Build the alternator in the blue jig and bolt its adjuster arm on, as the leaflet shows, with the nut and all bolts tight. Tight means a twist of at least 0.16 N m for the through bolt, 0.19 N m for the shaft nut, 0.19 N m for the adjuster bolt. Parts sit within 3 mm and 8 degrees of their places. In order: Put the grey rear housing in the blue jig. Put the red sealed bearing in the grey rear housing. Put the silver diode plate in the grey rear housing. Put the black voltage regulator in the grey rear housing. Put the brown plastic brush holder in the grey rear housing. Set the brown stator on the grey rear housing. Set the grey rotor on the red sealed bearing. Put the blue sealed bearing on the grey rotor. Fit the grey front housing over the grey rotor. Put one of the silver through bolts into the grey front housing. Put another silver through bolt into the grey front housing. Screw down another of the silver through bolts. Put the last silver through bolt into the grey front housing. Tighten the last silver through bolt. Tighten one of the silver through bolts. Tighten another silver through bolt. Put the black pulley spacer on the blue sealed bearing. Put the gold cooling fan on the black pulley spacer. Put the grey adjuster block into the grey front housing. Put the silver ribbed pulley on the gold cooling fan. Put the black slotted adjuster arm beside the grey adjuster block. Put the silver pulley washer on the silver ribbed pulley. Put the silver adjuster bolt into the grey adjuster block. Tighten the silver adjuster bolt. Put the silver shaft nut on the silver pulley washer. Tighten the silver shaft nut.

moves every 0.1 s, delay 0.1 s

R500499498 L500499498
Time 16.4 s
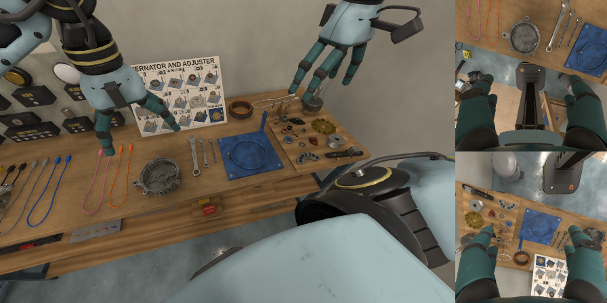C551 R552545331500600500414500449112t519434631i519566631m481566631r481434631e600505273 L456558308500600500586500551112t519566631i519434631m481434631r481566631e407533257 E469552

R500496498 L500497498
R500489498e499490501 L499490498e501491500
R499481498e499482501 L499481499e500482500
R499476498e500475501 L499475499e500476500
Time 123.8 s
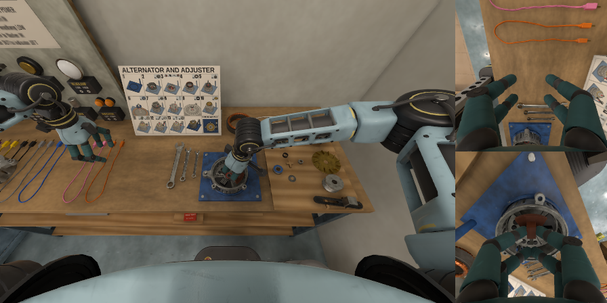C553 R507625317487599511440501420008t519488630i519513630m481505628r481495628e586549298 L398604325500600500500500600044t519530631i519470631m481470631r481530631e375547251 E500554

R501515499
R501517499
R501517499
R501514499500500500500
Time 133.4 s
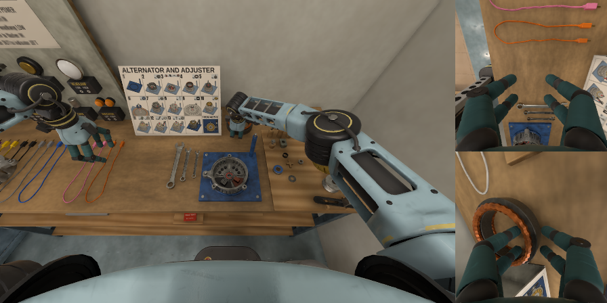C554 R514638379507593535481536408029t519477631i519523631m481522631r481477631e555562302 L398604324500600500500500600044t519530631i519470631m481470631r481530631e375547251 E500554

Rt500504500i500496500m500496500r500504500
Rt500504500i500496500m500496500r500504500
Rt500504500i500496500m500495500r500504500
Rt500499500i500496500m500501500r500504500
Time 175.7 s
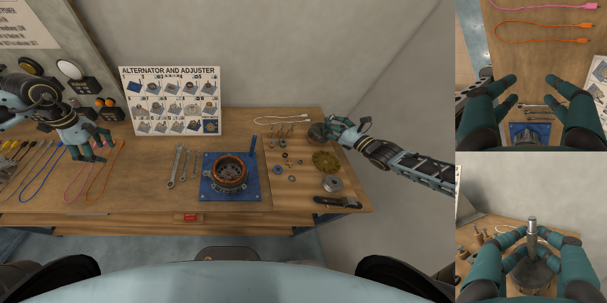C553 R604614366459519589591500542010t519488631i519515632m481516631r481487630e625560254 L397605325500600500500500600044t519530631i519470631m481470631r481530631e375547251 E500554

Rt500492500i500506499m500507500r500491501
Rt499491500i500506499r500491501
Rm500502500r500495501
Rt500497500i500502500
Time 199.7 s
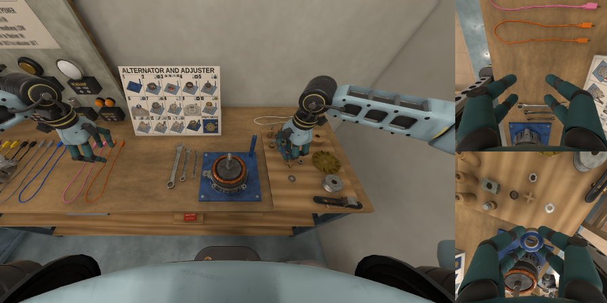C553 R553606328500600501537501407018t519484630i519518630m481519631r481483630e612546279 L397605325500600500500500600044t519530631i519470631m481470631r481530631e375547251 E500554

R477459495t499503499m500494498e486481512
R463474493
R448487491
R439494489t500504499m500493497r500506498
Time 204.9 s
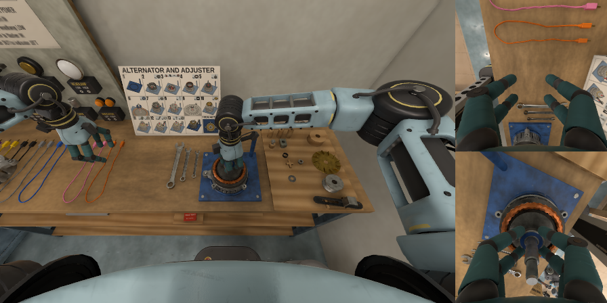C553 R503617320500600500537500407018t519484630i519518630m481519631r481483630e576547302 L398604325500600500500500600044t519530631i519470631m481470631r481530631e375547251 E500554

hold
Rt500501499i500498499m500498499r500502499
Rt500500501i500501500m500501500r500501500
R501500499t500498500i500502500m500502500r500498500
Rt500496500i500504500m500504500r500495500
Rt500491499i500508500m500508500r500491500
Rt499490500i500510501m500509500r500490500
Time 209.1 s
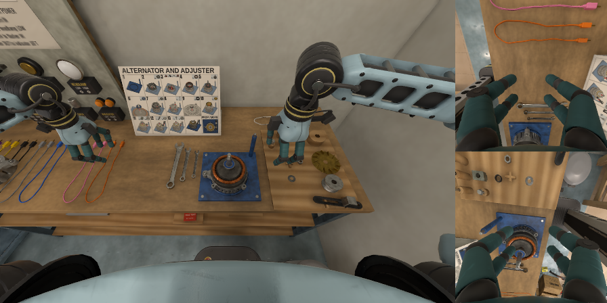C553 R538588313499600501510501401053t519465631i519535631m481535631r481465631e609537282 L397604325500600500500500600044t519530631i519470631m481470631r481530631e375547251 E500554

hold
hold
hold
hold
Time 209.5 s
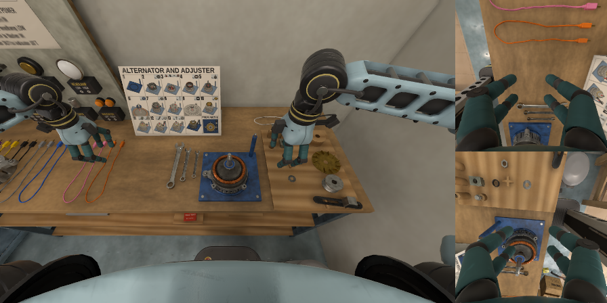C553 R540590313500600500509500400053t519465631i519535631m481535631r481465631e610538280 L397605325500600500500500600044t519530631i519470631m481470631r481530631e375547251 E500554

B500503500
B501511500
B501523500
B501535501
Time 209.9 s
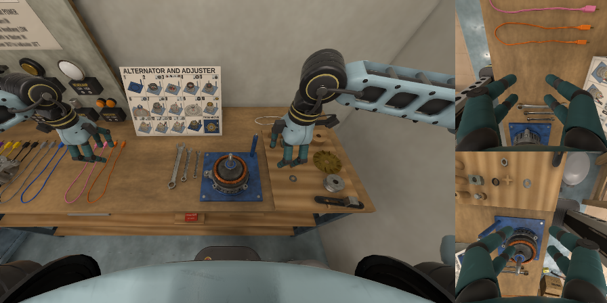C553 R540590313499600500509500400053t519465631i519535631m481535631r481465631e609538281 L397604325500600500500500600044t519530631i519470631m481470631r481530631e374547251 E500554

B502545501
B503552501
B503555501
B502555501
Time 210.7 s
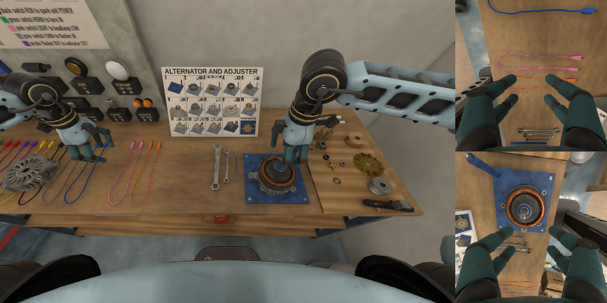C553 R541590313500600500509500400053t519465631i519535631m481535631r481465631e613538280 L398605325500600500500500600044t519530631i519470631m481470631r481530631e378547251 E500554

B501517500
hold
hold
hold
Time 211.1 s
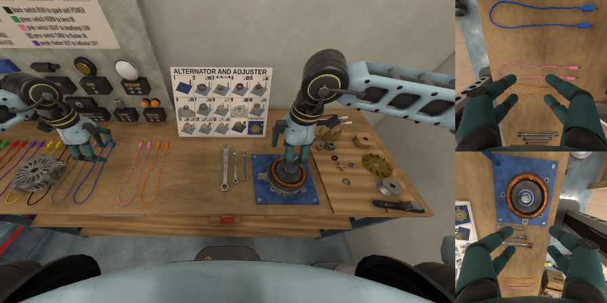C553 R541590313500600500509500400053t519465631i519535631m481535631r481465631e612538280 L398605325500600500500500600044t519530631i519470631m481470631r481530631e376547251 E500554

hold
hold
hold
hold
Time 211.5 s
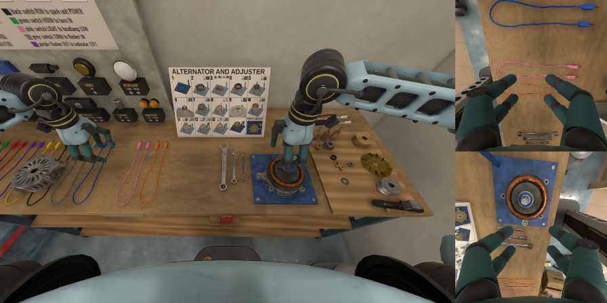C553 R540590313500600500509500400053t519465631i519535631m481535631r481465631e610538280 L397605325500600500500500600044t519530631i519470631m481470631r481530631e375547251 E500554

hold
L495500498500499501500t500503500i500497500m500497500r500503500
L485502497500498503500t500512500i500489500m500488500r500512500
L467505494500496505500i500489500
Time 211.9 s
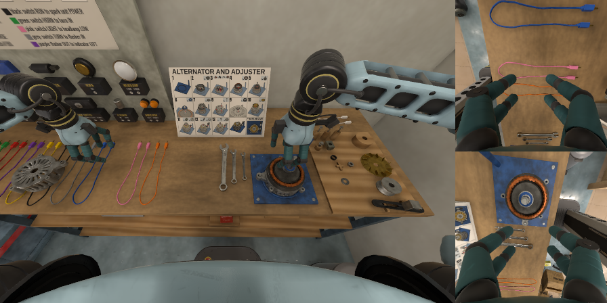C553 R540590313500600500509500400053t519465631i519535631m481535631r481465631e610538280 L396605325500600500499500600046t519531631i519469631m481469631r481531631e375547251 E500554

L451508492500494508500
L437511489499492511500
L428512488499491513500
L423513488499490513500
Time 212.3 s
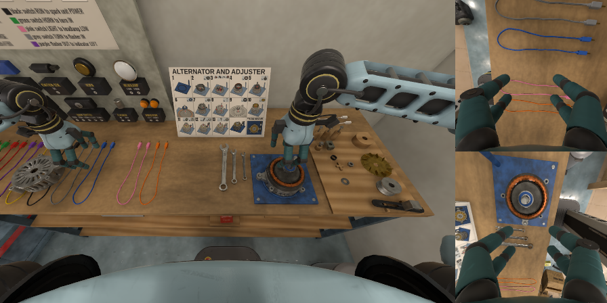C553 R540590313500600500509500400053t519465631i519535631m481535631r481465631e610538280 L380608322491600499492500600066t519541631i519459631m481459631r481541631e374549247 E500554

L421514488499490514500
L420514488498490514500
L420514487498490515500
L420513487497490515500
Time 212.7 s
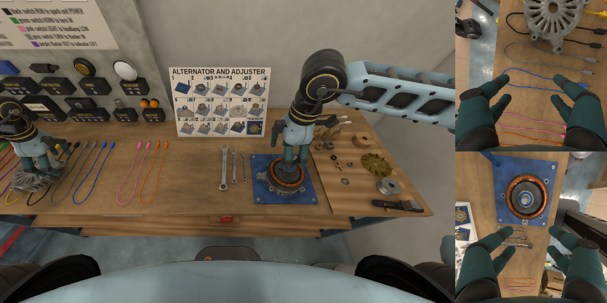C553 R540590313500600500509500400053t519465631i519535631m481535631r481465631e610538280 L354613319478597495481500598067t519541631i519459631m481458631r481541631e374550245 E500554

L420513487497490514500
Re498500501 L422513488497490514500e506499528
L426512489497491514500
L437510491497492512500
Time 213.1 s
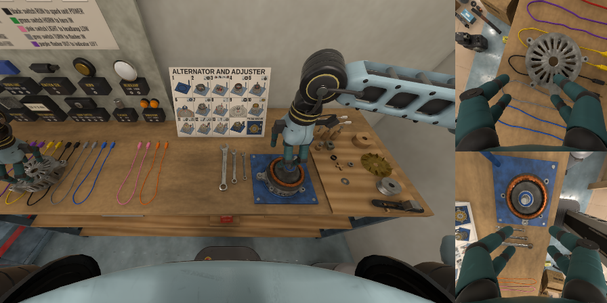C553 R541590313500600500509500400053t519465631i519535631m481535631r481465631e610538280 L327618315466593488469501595067t519542631i519459631m481458631r481541631e375550251 E500554

L451509493498494510500
L469510495
L484510497500499505500
hold
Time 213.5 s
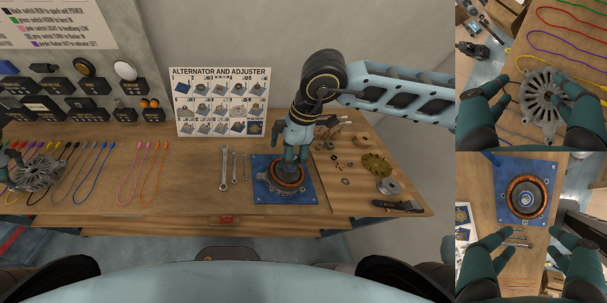C554 R541590313500600500509500400053t519465631i519535631m481535631r481465631e610538280 L312622313458589483463501593067t519542631i519459631m481458631r481541631e379552262 E500554

L499503499500500502500
hold
hold
hold
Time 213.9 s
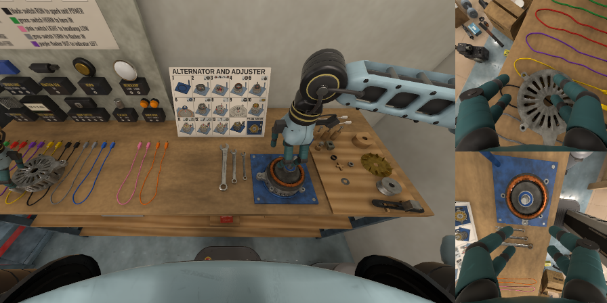C553 R541590313500600500509500400053t519465631i519535631m481535631r481465631e610538280 L310623313456588483463500593067t519542631i519459631m481458631r481541631e379553264 E500554

hold
hold
hold
L502498499
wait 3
L502500499
L504503499
L506508499
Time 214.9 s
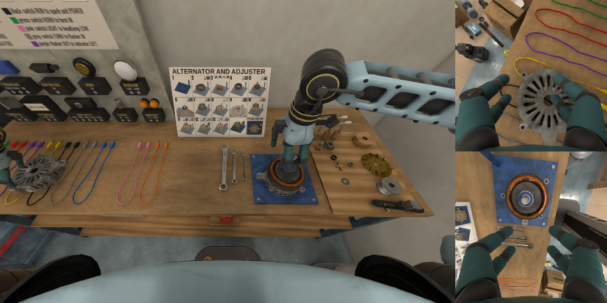C553 R541590313500600500509500400053t519465631i519535631m481535631r481465631e610538280 L311623313456588483463500593067t519542631i519459631m481458631r481541631e379553264 E500554

L508511499
L508512500
L507512500
L504511499
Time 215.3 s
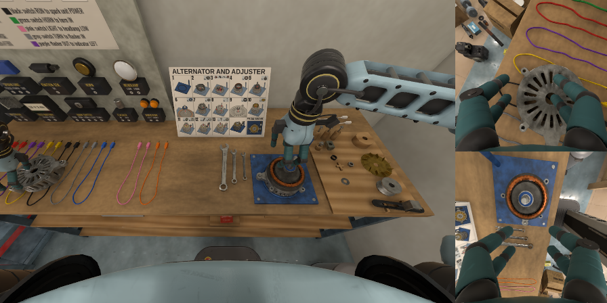C553 R541590313500600500509500400053t519465631i519535631m481535631r481465631e610538280 L313628313456588483463500593067t519542631i519459631m481458631r481541631e380554264 E500554

L502511499
L501512499
L502511499
L502509499
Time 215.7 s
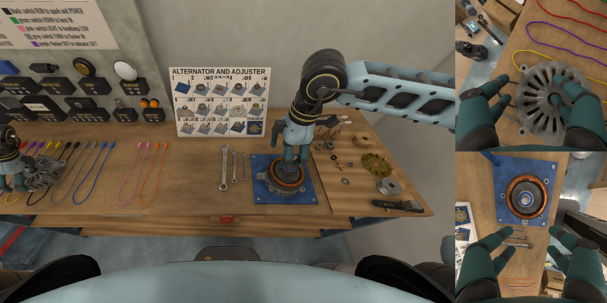C553 R541590313500600500509500400053t519465631i519535631m481535631r481465631e610538280 L313631313456588483463500593067t519542631i519459631m481458631r481541631e380555265 E500554

L502506499
hold
hold
L501499499
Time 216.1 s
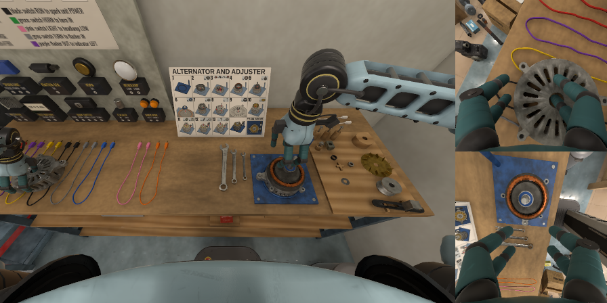C553 R541590313500600500509500400053t519465631i519535631m481535631r481465631e610538280 L313634313456588483463500593067t519542631i519459631m481458631r481541631e381557266 E500554

hold
Lt499500499
hold
Lt500495500i500505500m500505500r500495500
hold
Lt500494500i500505500r500495500
Lt500495500i500505500m500505500r500495500
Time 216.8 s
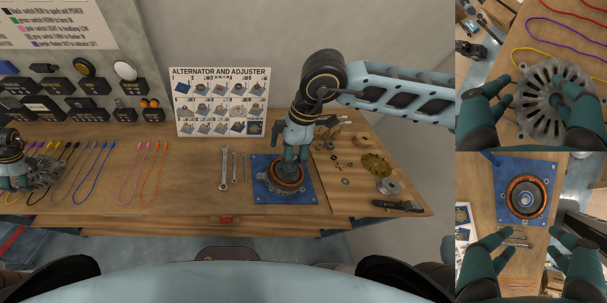C553 R541590313500600500509500400053t519465631i519535631m481535631r481465631e610538280 L313634313456588483463500593060t519538631i519462631m481462631r481538631e381557266 E500554

Lt500495500i500505500m500505500r500495500
Lt500495500i500505500m500505500r500495500
Lt500495500i500505500m500500499r500500501
Lt500495500i500505500m500499500
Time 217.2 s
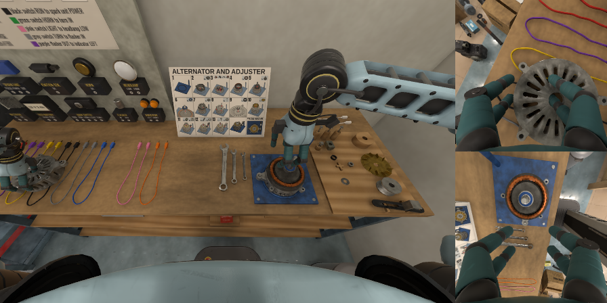C553 R541590313500600500509500400053t519465631i519535631m481535631r481465631e610538280 L313634313456588483463500593050t519533631i519467631m481464631r481535631e381557266 E500554

Lt500495500i500505500
Lt500495500i500505500
Lt500495500i500505500r500500499
Lt500495500i500505500
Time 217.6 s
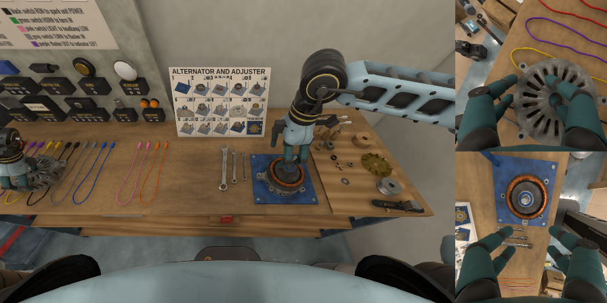C553 R540590313500600500509500400053t519465631i519535631m481535631r481465631e610538280 L313634313456588483463500593040t519528631i519472631m481463631r481536632e381557266 E500554

Lt500495500i500505500
Lt500495500i500505500
Lt500495500i500505500
Lt500495500i500505500
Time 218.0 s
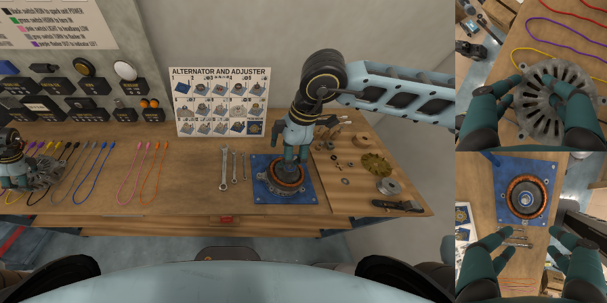C553 R540590313500600500509500400053t519465631i519535631m481535631r481465631e610538280 L313634313456588483463500593029t519523631i519478631m481463631r481536631e381557266 E500554

Lt500495500i500505500
Lt500495500i500505500
Lt499500500i500505500
Lt499499500i500501500m500501500r500499500
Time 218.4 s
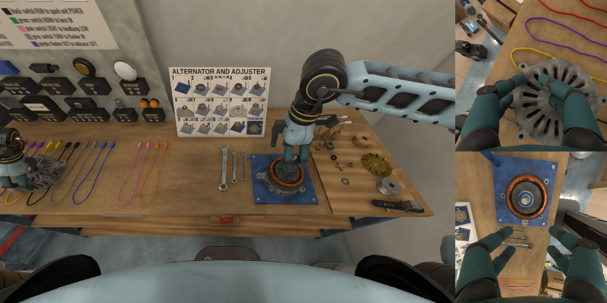C553 R540590313500600500509500400053t519465631i519535631m481535631r481465631e610538280 L313634313456588483463500593019t519518631i519483631m481463631r481536631e381557266 E500554

L501497499t500488495i500519492m500521496r500479496
L501495499t500476488i500534479m500540487r500460487
L501493499t500475486i500538474m500544482r500455482
L501490498t500481488i500528478m500547478r500453478
L502488498t500481488i500528477m500549476r500452476
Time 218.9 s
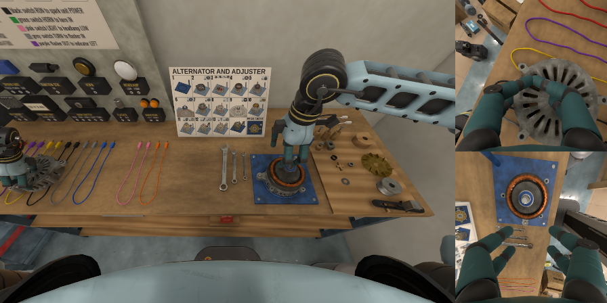C554 R541590313500600500509500400053t519465631i519535631m481535631r481465631e611538280 L313633313456588482463500593000t519507626i519497626m481466631r481533631e381557265 E500554

L502486498
L502484499
L502481499i500528478
L502479499
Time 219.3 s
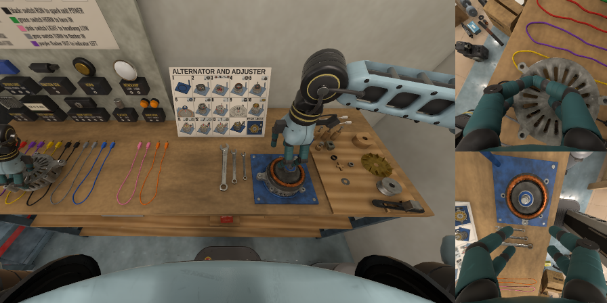C554 R541590312500600500509500400053t519465631i519535631m481535631r481465631e611538280 L313630313456588482463501593000t519507626i519497625m481467631r481532631e380555264 E500554

L502480499
L502484499
L502489499
hold
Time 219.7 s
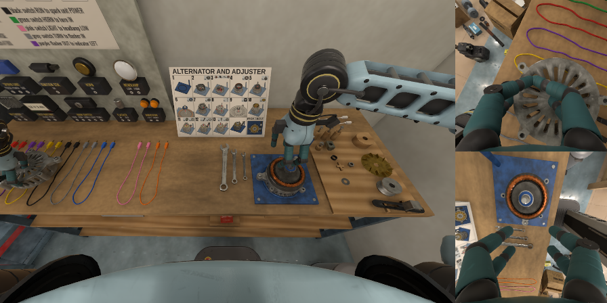C554 R541590312500600500509500400053t519465631i519535631m481535631r481465631e611538280 L313625313456588482463501593000t519507626i519497625m481467631r481532631e379553262 E500554

hold
hold
hold
hold
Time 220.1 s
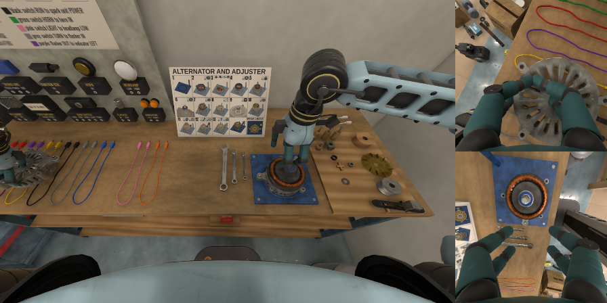C554 R541590312500600500509500400053t519465631i519535631m481535631r481465631e611538280 L313624313456588482463501593000t519507626i519497625m481467631r481532631e379553262 E500554

hold
hold
hold
L508497499
L516497498501501500500
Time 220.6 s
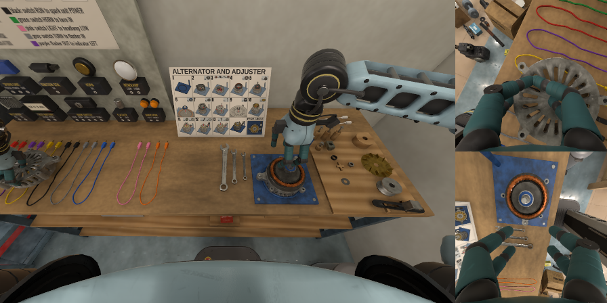C554 R541590312500600500509500400053t519465631i519535631m481535631r481465631e611538280 L313624313456588482463501593000t519507626i519497625m481467631r481532631e379553262 E500554

L530496497501502499500
L543496497501504499500
L555496496501504499500
L562496496502505499500
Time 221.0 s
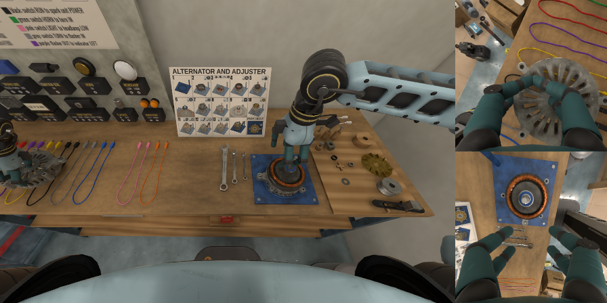C554 R541590312500600500509500400053t519465631i519535631m481535631r481465631e611538280 L321624312456588483465501594000t519507626i519497625m481466631r481532631e377551256 E500554

L565497496501505498500
L567497496501505498500
L567497496501505498500
L568497495501505498500
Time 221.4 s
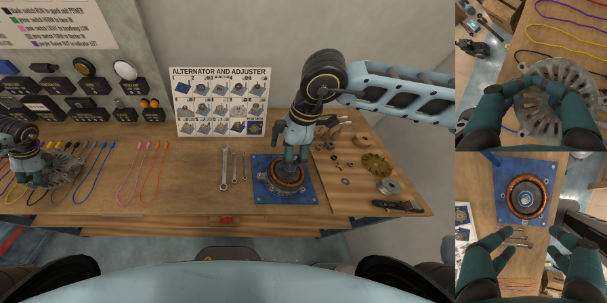C553 R541590313500600500509500400053t519465631i519535631m481535631r481465631e611538280 L341624312456589486471500596000t519507626i519497625m481467631r481532631e375551247 E500554

L567497495501504498500
L568497496500505497500
L567497496500505497500
L568497496500505497500
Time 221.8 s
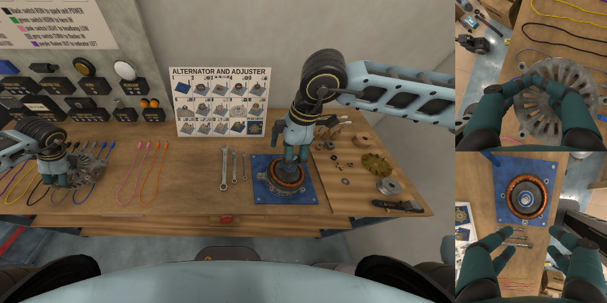C553 R541590313500600500509500400053t519465631i519535631m481535631r481465631e611538280 L362623311456589489476500597000t519507626i519497625m481466631r481532631e374552244 E500554

L568498495501505498500
L568498495500505498500e503496522
L567498495500505498500e505495527
L567497495500505498500e507494532
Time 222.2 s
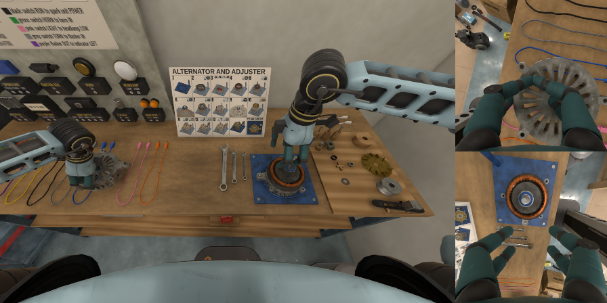C554 R541590313500600500509500400053t519465631i519535631m481535631r481465631e610538280 L384624310457590492482501598000t519507626i519497625m481467631r481532631e375552249 E500554

L567497496501505498500e509495535
L567497495500505498500e514496539
L567497495500505498500e517496542
L567498495500505498500e521497545
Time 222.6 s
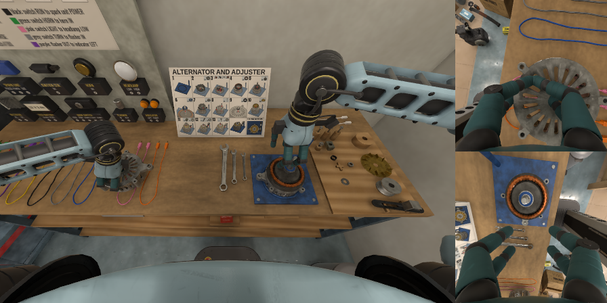C554 R540590313500600500509500400053t519465631i519535631m481535631r481465631e610538280 L405623309458591494488501599000t519507626i519497625m481467631r481532631e378550260 E500554

L568498495500505498500e527496548
L568498495501505498500
L568498495501505497500
L567498495500505497500
